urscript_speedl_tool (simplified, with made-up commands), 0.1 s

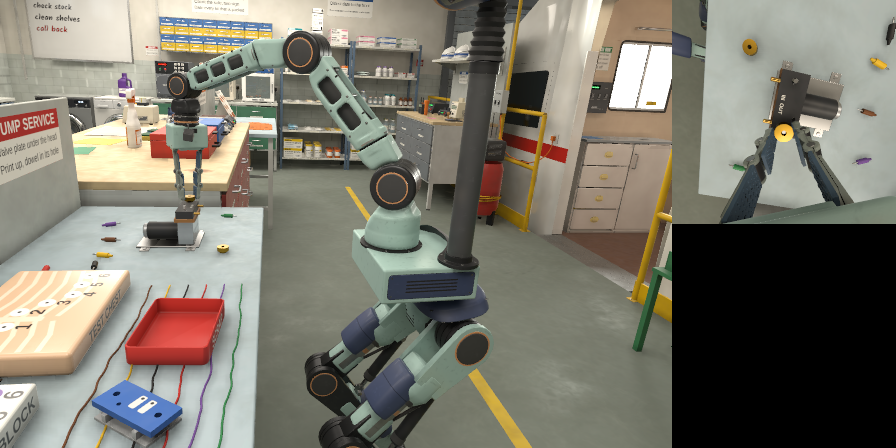R -391 324 1251, -2 100 1, -82 -1 -58, 29. Base. Camera 455, 1 31 95, 100 -5 0

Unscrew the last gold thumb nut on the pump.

speedl(in_tool([0.000, 0.000, 0.000, -0.01, 0.00, -2.15]), a=5)
rq_move(211)
set_base([0.000, 0.000, 0.00])
